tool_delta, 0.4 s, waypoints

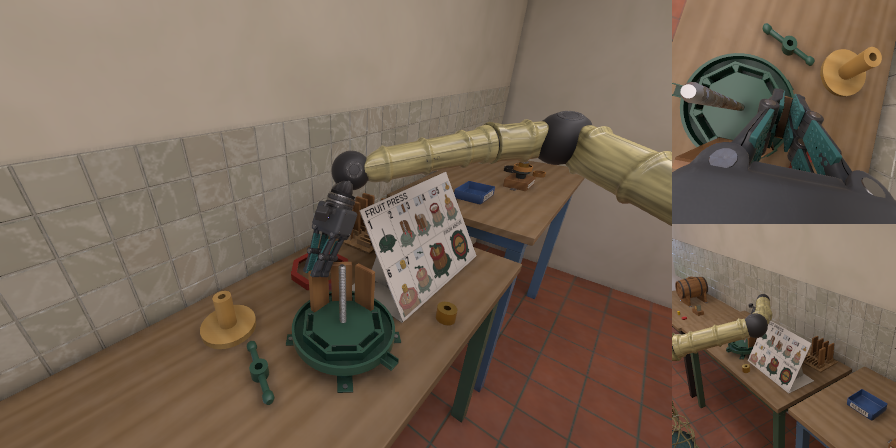R -50 404 574, -34 87 -35, -72 0 70, 11. Base. Camera 575, -1 45 89, 100 2 0

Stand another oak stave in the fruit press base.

R497499506500500500489 B500500500
